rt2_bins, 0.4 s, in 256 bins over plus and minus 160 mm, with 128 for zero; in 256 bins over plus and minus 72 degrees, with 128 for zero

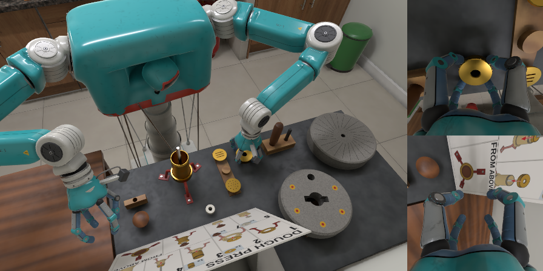R 516 -247 168, 57 4 -82, 54 -77 34, 58, tips 0 -36 123, 36 0 123, 0 36 123, -36 0 123. L 391 210 15, -1 -1 -100, 50 -87 0, 57, tips 0 35 123, 35 0 123, 0 -35 123, -36 0 123. Base. Camera 772 -101 769, -55 23 -81, 38 92 0

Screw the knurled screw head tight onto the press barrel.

0 128 128 128 128 128 128 137 128 128 128 128 128 128 128 128 128 128 128 128 128 128 129 128 128 128 176 128 119 125 114 128 123 128 142 122 142 128 122 128 128 128
